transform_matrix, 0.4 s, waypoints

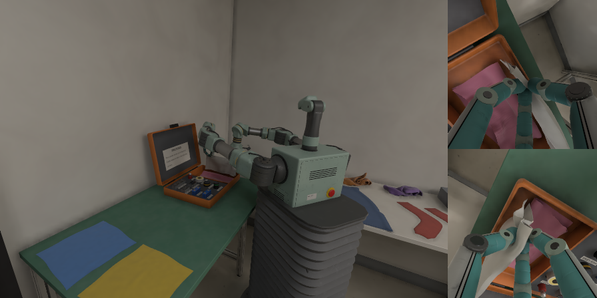R 597 73 129, 5 9 -99, -65 76 4, 0, tips 0 -12 147, 5 2 149, -5 3 149. L 738 195 151, 35 -19 -92, 60 -70 38, 2, tips 0 16 144, 5 0 147, -5 1 146. Base. Camera -602 677 622, 88 -39 -28, -39 -92 4
right matrix: -0.757 -0.651 0.052 0.597 -0.646 0.758 0.091 0.073 -0.099 0.035 -0.994 0.129; gripper: 0.000; thumb: 0.000 -0.012 0.147; index: 0.005 0.002 0.149; middle: -0.005 0.003 0.149
left matrix: 0.715 0.603 0.355 0.738 0.686 -0.703 -0.187 0.195 0.137 0.377 -0.916 0.151; gripper: 0.002; thumb: 0.000 0.016 0.144; index: 0.005 0.000 0.147; middle: -0.005 0.001 0.146
base: 0.000 0.000 0.000

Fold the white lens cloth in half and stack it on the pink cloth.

right matrix: -0.757 -0.652 0.053 0.586 -0.646 0.758 0.091 0.088 -0.099 0.035 -0.994 0.104; gripper: 0.023; thumb: 0.000 0.007 0.136; index: -0.022 -0.013 0.127; middle: 0.023 -0.013 0.128
left matrix: 0.717 0.610 0.337 0.726 0.683 -0.710 -0.171 0.211 0.135 0.353 -0.926 0.126; gripper: 0.014; thumb: 0.000 0.008 0.140; index: -0.016 0.009 0.131; middle: 0.016 0.009 0.132
